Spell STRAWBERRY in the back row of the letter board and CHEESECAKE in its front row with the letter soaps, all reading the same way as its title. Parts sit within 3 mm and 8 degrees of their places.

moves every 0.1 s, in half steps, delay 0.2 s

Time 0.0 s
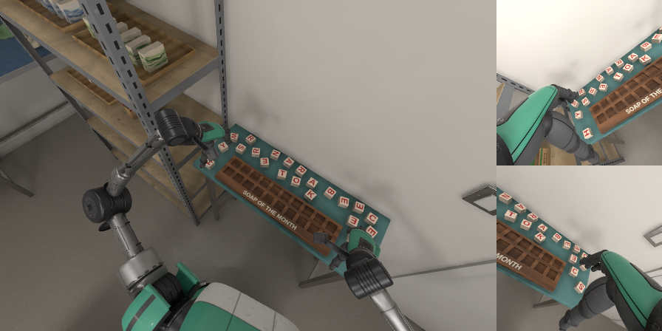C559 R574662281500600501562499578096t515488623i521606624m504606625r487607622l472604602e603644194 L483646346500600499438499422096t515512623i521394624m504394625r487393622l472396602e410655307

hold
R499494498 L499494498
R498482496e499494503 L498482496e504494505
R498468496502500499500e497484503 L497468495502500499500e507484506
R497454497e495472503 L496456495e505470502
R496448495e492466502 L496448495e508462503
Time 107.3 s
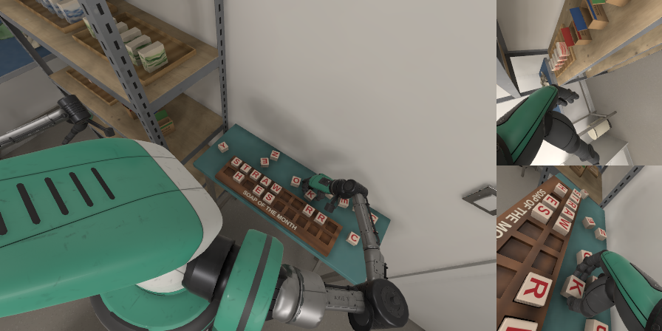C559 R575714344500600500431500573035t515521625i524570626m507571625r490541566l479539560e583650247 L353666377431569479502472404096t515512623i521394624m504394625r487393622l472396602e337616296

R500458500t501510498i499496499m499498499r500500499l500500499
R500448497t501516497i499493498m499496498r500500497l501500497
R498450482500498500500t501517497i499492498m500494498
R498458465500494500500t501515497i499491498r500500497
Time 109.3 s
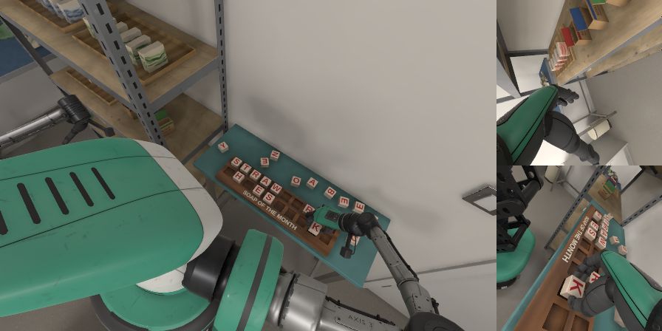C559 R573707307500600499420500560031t515522624i524568626m506569625r490543556l478541551e579610230 L353666377431569479502472404096t515512623i521394624m504394625r487393622l472396602e337616296

R501502499504502501500
R501506499507504501500
R501512499507502501500
R500514500
R500516500
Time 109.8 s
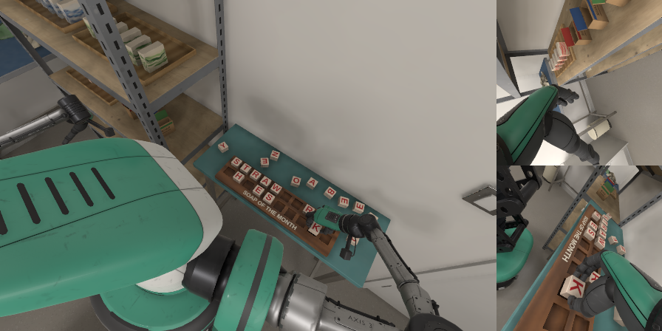C559 R573707307499600501420499560031t515522624i524568626m506569625r490543556l478541551e579610229 L353666377431569478502472404096t515512623i521394624m504394625r487393622l472396602e337616296

R500512500
R499508499
hold
hold
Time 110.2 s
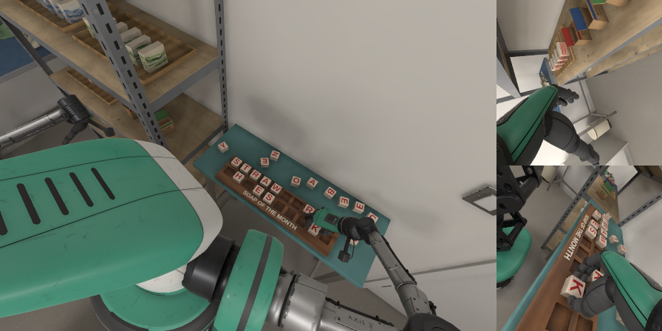C559 R573710307499600503420497560031t515522624i524568626m506569625r490543556l478541551e580612229 L353666377431569479502472404096t515512623i521394624m504394625r487393622l472396602e337616296

hold
R500500500t501507499i500496499m500497499
R501502501t499500500i500499500m500499500
Rt500499500i500501500m500501500
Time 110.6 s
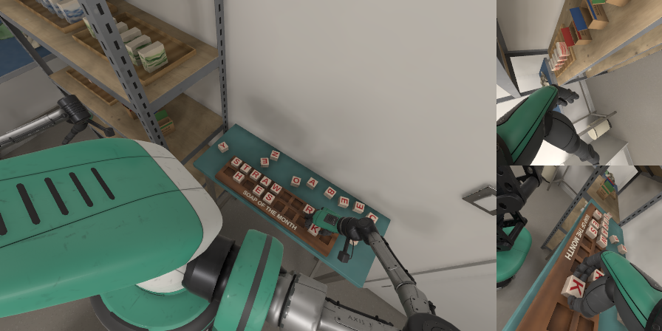C559 R573711307499600503420497560031t515522624i524568626m506569625r490543556l478541551e580612229 L353666377431569479502472404096t515512623i521394624m504394625r487393622l472396602e337616296

R500500500t500499500i500502500m500502500
R500494500t500498500i500503500m500503500
R500484500499500499500t500498500i500503500m500503500
R500472500t500492500i500510500m500508500r500500503l500500502
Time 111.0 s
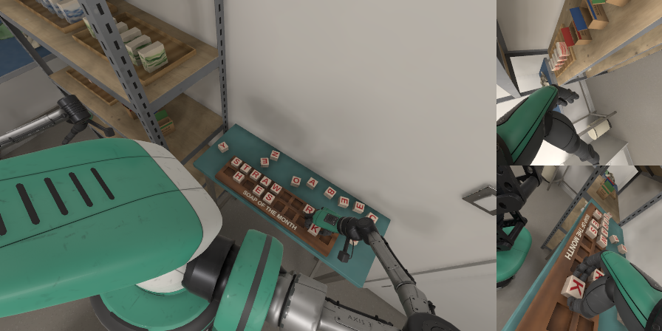C559 R573711307499600503420497560035t515520624i524569626m506570625r490543556l478541551e580612229 L353666377431569479502472404096t515512623i521394624m504394625r487393622l472396602e337616296

R500466503t500494500m500508500r500499504l500499503
R502468518r500498507l501498506
R504474539m500503500l500499504
R508486568499502501500r500500504
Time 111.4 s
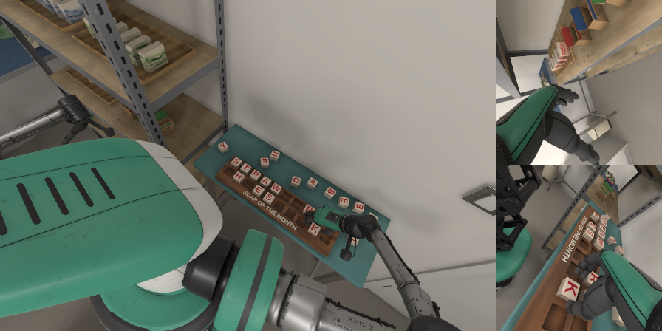C559 R573705307500600503420498560050t514514624i524579626m506579625r490542559l478541553e579609228 L353666377431569479502472404096t515512623i521394624m504394625r487393622l472396602e337616296

R511494590r500500502l500500502
R513500606499502501500r500500502
R513500611
R515500613500502500500r500500502l501500502
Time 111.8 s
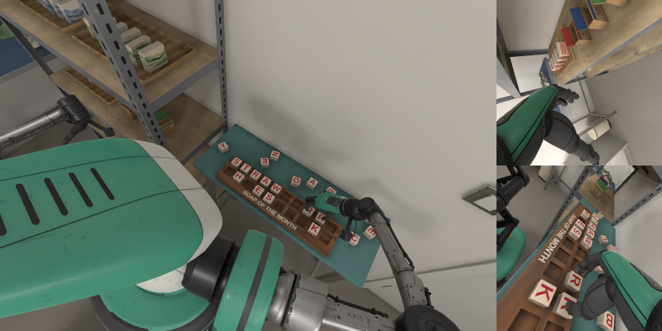C559 R574703319499600502421499561052t514513624i524580626m506580625r490541564l478540557e582619233 L353666377431569479502472404096t515512623i521394624m504394625r487393622l472396602e337616296

R515498613500502500500r500499501
R512498607500502500500e488582604
R510500594499502499500
R508510571
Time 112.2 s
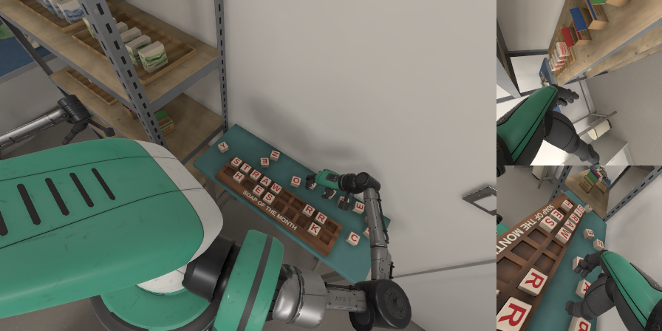C559 R578703342499600501422499562052t514513624i524580626m506580625r490541566l479539559e583648248 L353666377431569479502472404096t515512623i521394624m504394625r487393622l472396602e337616296

R504522545
R502528521
R502524507
R501516501
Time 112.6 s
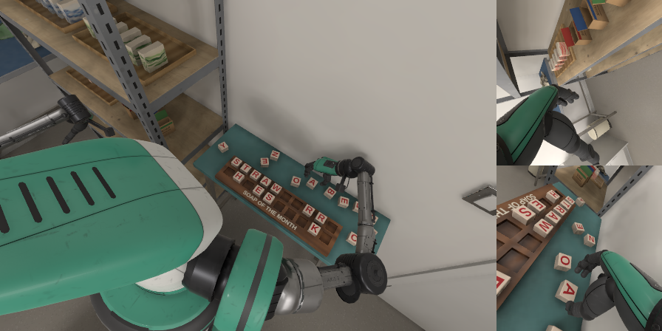C559 R579705357499600499422500563052t514513624i524580626m506580625r490540566l479539560e580656264 L353666377431569478502472404096t515512623i521394624m504394625r487393622l472396602e337616296

R500510500
hold
hold
hold
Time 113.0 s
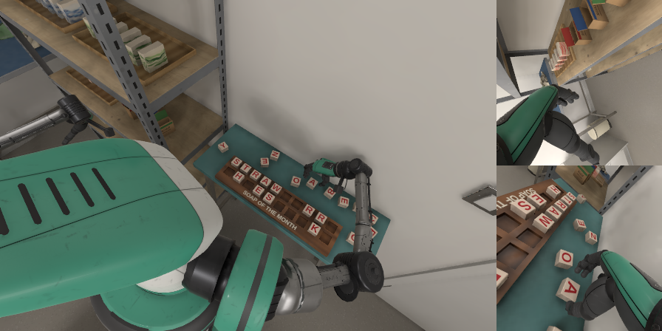C559 R579709358499600500422500563052t514513624i524580626m506580625r490540566l479539560e579658265 L353666377431569479502472404096t515512623i521394624m504394625r487393622l472396602e337616296

R499516499t501505500i500495500m500495500
R499530499
R499528499t500505500i500494500m500495500
Rt500504500i500494500m500495500
Rt500504500i500494500m500495500
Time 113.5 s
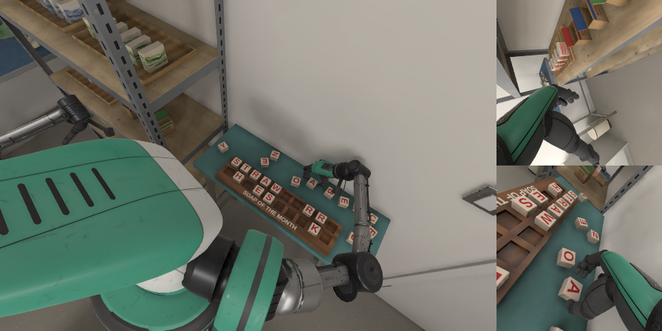C559 R579712358499600500422500562046t515516624i524577626m506577625r490540566l479539560e579659265 L353666377431569479502472404096t515512623i521394624m504394625r487393622l472396602e337616296

Rt500504500i500494500m500495500
R501500499t500504500i500493500m500495500
R501498499t500501500i500496500m500495500
R500488500t500500499i499499500m500497500
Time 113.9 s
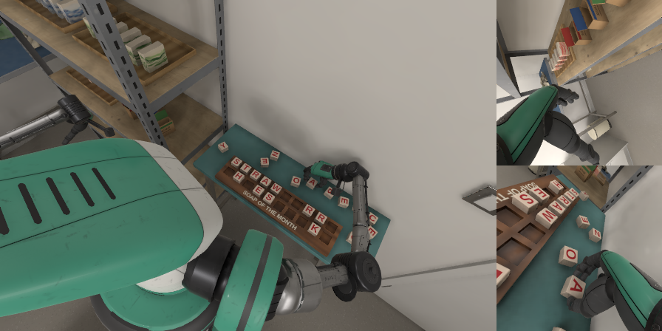C559 R579714358499600500422500563035t515520625i524570626m506571625r490540566l479539560e579659265 L353666377431569479502472404096t515512623i521394624m504394625r487393622l472396602e337616296

R500476500t501507499i499496499m500498499
R500458500t501514497i499494498m500497498r500500497l500500497
R500448497t501518497i499492498m500495498
R492448485500498500500t501516497m500494498r500500497l501500497
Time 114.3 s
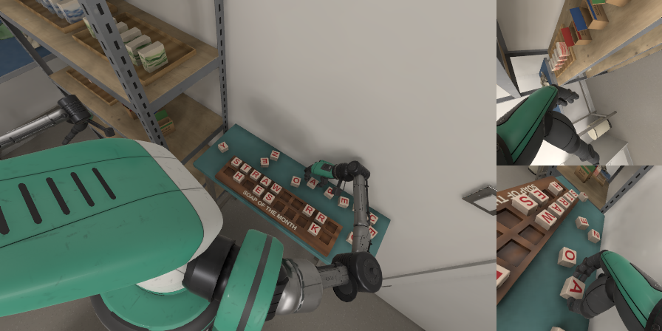C559 R579712358500600500422500562034t515520624i524568626m506568626r490540566l479539560e579659265 L353666377431569478502472404096t515512623i521394624m504394625r487393622l472396602e337616296

R486458468i499491498r500500497l501501498
R477474443m500493498r500500497l501501498
R471488423500498500500l500500498
R466494410r500500497l500500498
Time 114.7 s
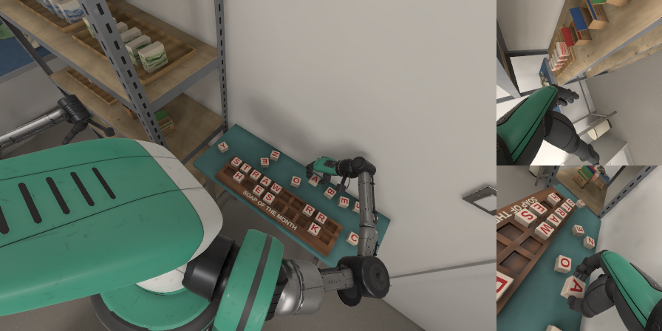C559 R578702355500600500422500562031t515522624i524568626m507569625r490540562l479540556e581655261 L353666377431569478502472404096t515512623i521394624m504394625r487393622l472396602e337616296

R463498405499496501500
R462500404r500501497l500501498
R462502406497498500500
R465500412499498499500e487362452
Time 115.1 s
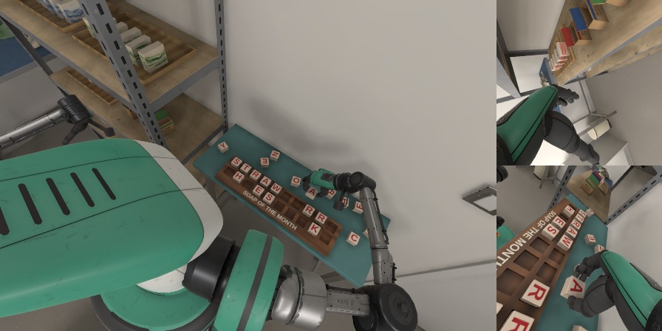C559 R572700340500600501421500561031t515522624i524567626m507568625r490540559l479540554e584643243 L353666377431569478502472404096t515512623i521394624m504394625r487393622l472396602e337616296

R471502420t502515497r500501499l500501498e479386464
R480512440
R487526461
R495528482m499493498r499501499
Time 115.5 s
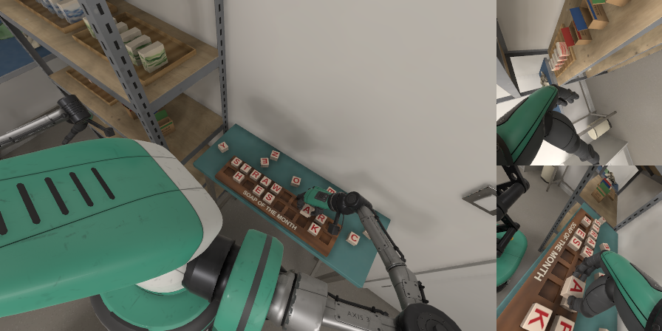C559 R565700322501600500420501560031t515522624i524567626m507568625r490541557l479541552e582616233 L353666377431569478502472404096t515512623i521394624m504394625r487393622l472396602e337616296

R500524494
R500516500
R500510500500498500500
hold
